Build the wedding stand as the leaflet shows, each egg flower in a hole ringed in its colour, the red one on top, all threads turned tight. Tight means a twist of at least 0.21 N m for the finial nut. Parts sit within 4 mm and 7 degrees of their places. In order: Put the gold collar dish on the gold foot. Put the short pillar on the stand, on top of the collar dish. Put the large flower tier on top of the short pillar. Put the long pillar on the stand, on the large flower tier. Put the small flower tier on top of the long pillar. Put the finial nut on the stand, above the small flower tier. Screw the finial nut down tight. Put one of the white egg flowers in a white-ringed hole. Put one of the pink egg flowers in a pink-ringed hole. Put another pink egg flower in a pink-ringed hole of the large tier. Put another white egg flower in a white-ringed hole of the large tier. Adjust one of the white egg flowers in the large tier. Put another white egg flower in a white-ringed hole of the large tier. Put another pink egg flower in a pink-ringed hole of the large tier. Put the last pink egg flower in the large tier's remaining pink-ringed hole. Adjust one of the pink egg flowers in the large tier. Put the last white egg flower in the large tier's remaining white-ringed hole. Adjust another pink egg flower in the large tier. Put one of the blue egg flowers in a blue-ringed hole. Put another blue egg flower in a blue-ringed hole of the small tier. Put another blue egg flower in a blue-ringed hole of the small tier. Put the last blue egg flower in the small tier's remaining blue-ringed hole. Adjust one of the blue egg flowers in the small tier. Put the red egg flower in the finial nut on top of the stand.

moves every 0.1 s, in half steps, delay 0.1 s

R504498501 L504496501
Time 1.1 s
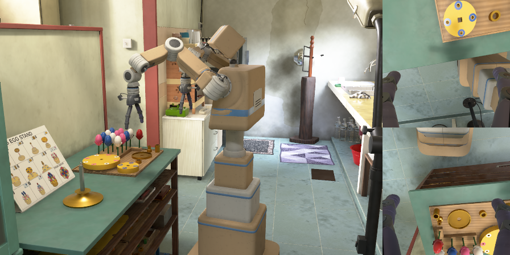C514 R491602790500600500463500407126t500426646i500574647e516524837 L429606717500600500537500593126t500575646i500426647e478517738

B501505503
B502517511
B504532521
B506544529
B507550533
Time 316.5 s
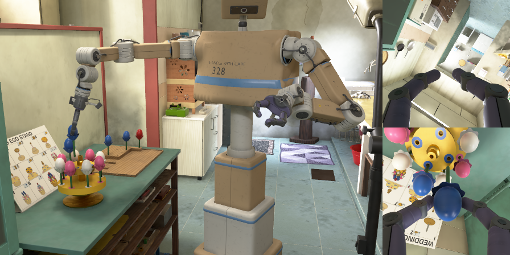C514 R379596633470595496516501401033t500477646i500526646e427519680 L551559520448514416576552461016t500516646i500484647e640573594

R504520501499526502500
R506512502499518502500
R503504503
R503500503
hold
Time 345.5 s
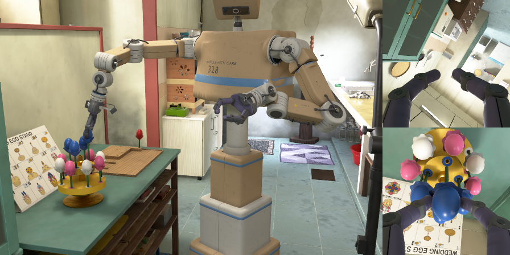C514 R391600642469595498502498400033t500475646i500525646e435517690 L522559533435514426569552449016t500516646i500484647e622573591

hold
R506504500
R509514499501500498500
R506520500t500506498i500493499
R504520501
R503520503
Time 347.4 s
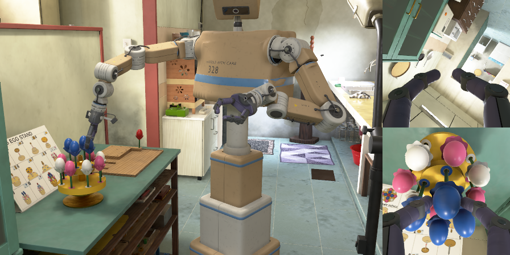C514 R392610641470595499502499400039t500472646i500528647e438524687 L522559533435514426569552449016t500516646i500484647e622573591

R503496503
hold
hold
R502494505
R502484505
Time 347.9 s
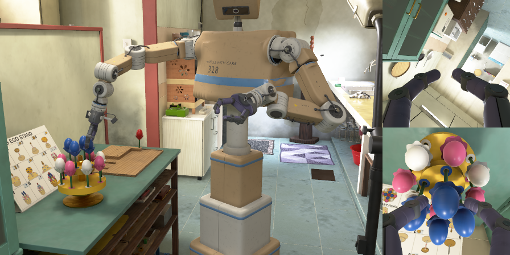C514 R392610641470595499502499400050t500467646i500533646e438524687 L522559533435514426569552449016t500516646i500484647e622573591

R502464505
R509450510
R519442517
R526450524
R529472527e487476525 Le494500498
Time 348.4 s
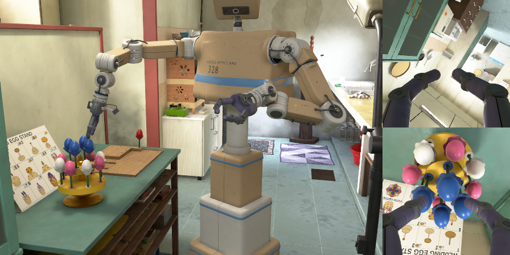C514 R395598644469595498502499400050t500467646i500533646e433516693 L522558533435513426568552449016t500516646i500484647e622573591

R525490521e492482516
R513496513e499492502
Re501504496
hold
hold
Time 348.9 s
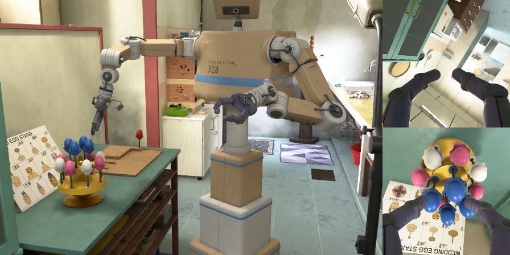C514 R398597646470595498502499400050t500467646i500533646e432514696 L522559532435514426569552449016t500516646i500484647e622572591

hold
R503472503500492500500e502472501
R504452501502482501500e501456503
R503466499502474501500e500468506
R504494495500470500500
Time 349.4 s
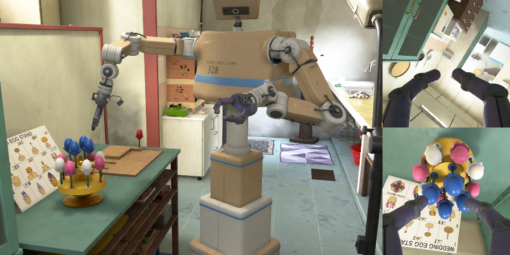C514 R398591646470595496514500401050t500467646i500533646e431508698 L522558533435513426568552449016t500516646i500484647e622572591

R502520494500474500500
R502532494500482500500
R501522496500490500500
R502506501
hold
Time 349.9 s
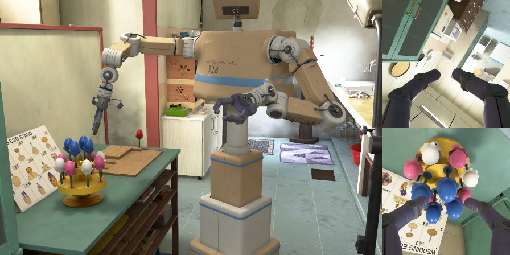C514 R398596644471595492528500404050t500467646i500533646e431510699 L522559533435514426569552449016t500516646i500484647e622572591

hold
hold
B503502497
B508506491
B514511485
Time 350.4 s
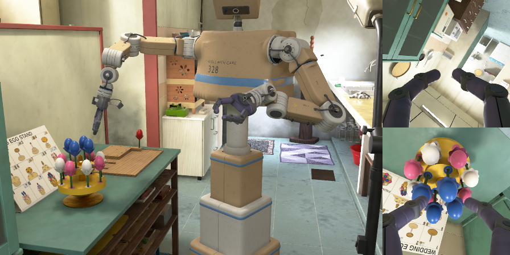C514 R398596645471595492527500404050t500467646i500533646e431511698 L520558532434513426568552448016t500516646i500484647e621572588

B519515480
B525519474
B530523468
B533525464
B537528461
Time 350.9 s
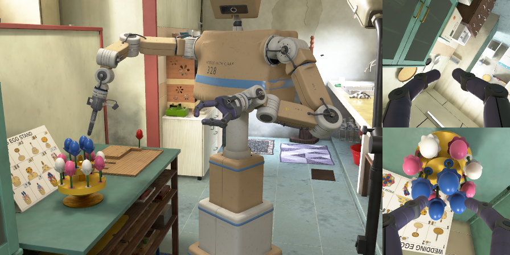C514 R392597643470595495517500401050t500467646i500533646e431511693 L502559517426514434562552442016t500516646i500484647e608572564

B540530458
B542531456
B544533454
B544533454
B544532453
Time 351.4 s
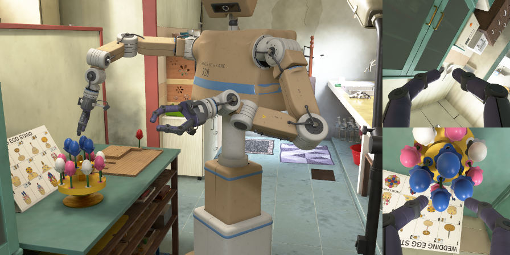C514 R383596641469595500500500400050t500467646i500533646e429511685 L470559500416514447552552432016t500516646i500484647e583572528

B544532454
B541531457
B539529459
B535526463
B531523467
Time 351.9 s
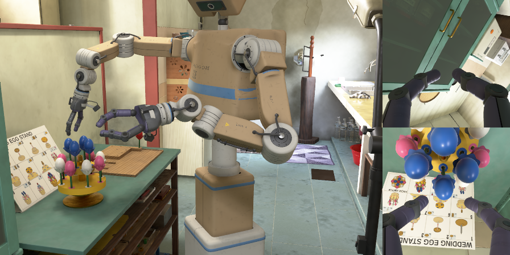C514 R374596642470595505484500401050t500467646i500533646e427510678 L438559488409514461540552425016t500516646i500484647e553572498

B526520472
B521516478
B515512484
B509507490
hold
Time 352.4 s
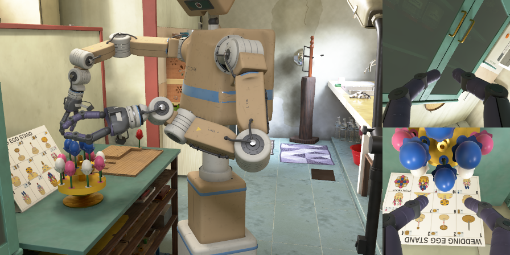C514 R370596643470595507477500403050t500467646i500533646e425510676 L422559485406514468534552422016t500516646i500484647e538573486

hold
hold
R505518504
R505540504
R505548504
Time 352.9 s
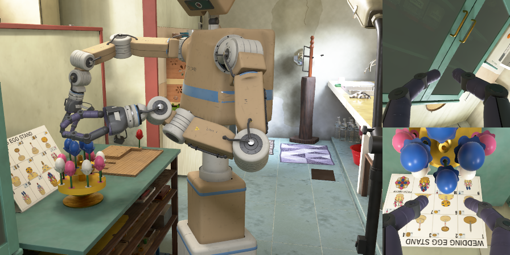C514 R371601644471595507476500403050t500467646i500533646e425513675 L422558485406514468534552422016t500516646i500484647e538572486

R504544501
R504540501
R504534501
R503518503
hold
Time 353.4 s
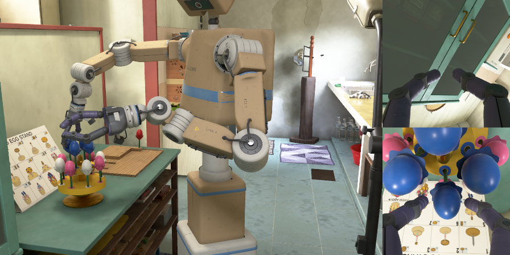C514 R371611644471595507477500403050t500467646i500533646e425519674 L422559485406514468534552422016t500516646i500484647e538572486

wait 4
R502496501
hold
hold
hold
Rt500511500i500489500
hold
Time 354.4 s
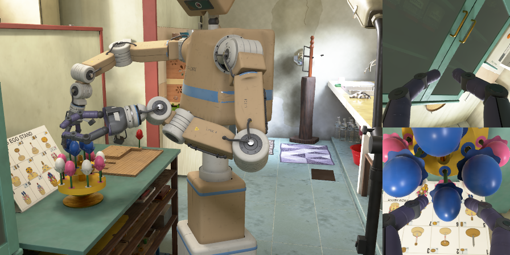C514 R371611644470595507477500403046t500469646i500532646e425519674 L422558485406514468534552422016t500516646i500484647e538572486

Rt500512500i500489500
Rt500500501i500498500
Rt500502499i500495499
Rt500504498i500492498
R502498505497500501500t500506498
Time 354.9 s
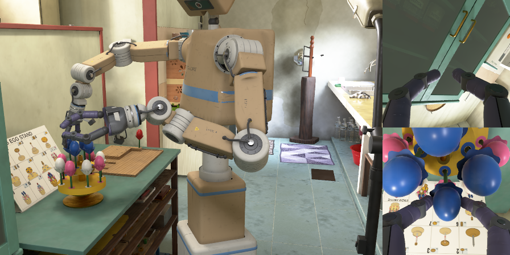C514 R371611644470595507477500403034t500475646i500526647e425519674 L422559485406514468534552422016t500516646i500484647e538572486

R503498510493500502500t500507498i500491498
R504496512489500502500
R504496512487500502500
R505496510491500501500
hold
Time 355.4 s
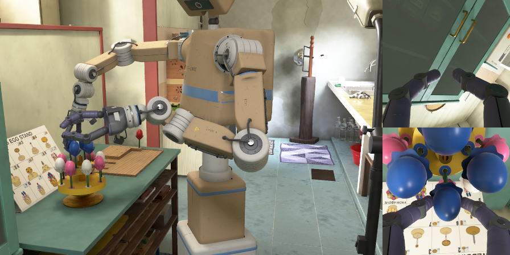C514 R371611646469595500476492403033t500476646i500526647e426519682 L422558485406514468534552422016t500516646i500484647e538572486

hold
hold
hold
Rt500503499i500495499
Rt500500501i500499500
Rt500498500i500502500
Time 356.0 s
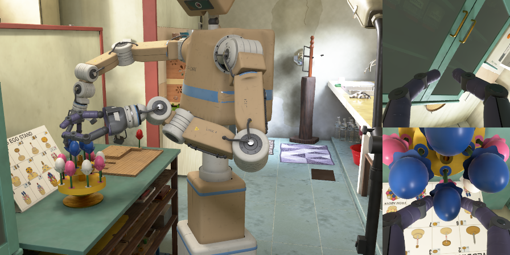C514 R371611646469595499477492403034t500475646i500526647e426519682 L422558485406514468534552422016t500516646i500484647e538572486

Rt500497500i500503500
Ri500503500
Rt500498500i500501500
hold
Rt500499500
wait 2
Rt500506500i500489500
hold
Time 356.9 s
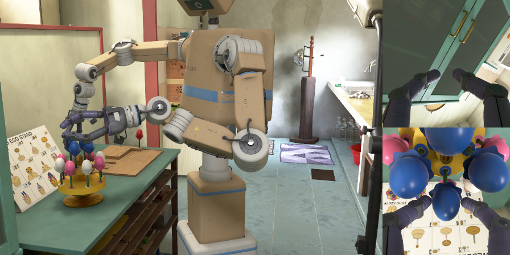C514 R371611646469595499477492403041t500471646i500528647e426519682 L422558485406514468534552422016t500516646i500484647e538572486

Ri500494500
Rt500503499i500497498
Rt500507498i500492497
R502498501i500491497
R503498499t500507498i500490497
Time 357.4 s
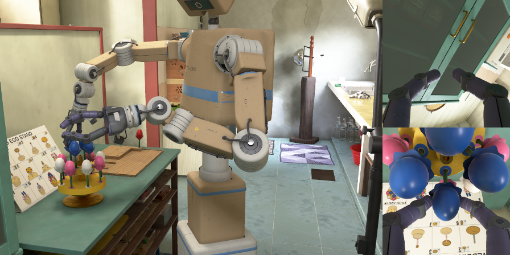C514 R371611646469595499476492403033t500474646i500524647e426519682 L422558485406514468534552422016t500516646i500484647e538572486

R504496495504500501500
R504496493506500500500
R504498495506500500500
R503498497504500501500
R503496499
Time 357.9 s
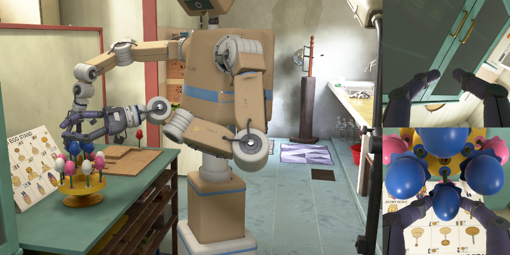C514 R371611645469595503477496403033t500475646i500524647e426519679 L422559485406514468534552422016t500516646i500484647e538572486

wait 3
Rt500503499i500495499
Rt500499500i500499500
Rt500498500i500502500
Rt500496500i500504500
hold
Rt500498500i500503500
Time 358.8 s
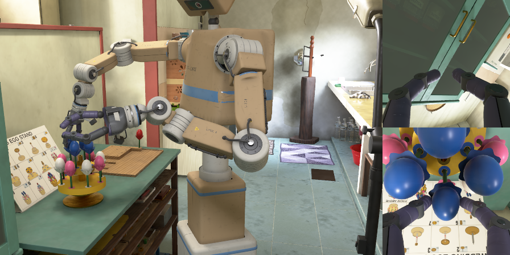C514 R371611645468595503477496403040t500470646i500527647e426519679 L422558485406514468534552422016t500516646i500484647e538572486

hold
Rt500501500
hold
hold
hold
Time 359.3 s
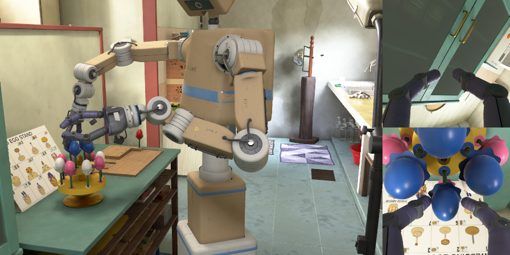C514 R371611645468595503477496403041t500471646i500529647e426519679 L422558485406514468534552422016t500516646i500484647e538572486

hold
hold
Rt500496500i500504500
hold
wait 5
R502494501
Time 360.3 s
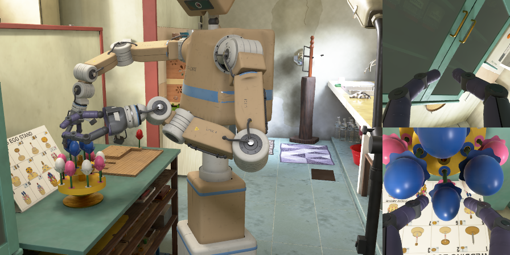C514 R371611645468595503477496403049t500467646i500533647e426519679 L422558485406514468534552422016t500516646i500484647e538572486

R502484501
R504462501
R506436502
R506408502e502444505
R526414498
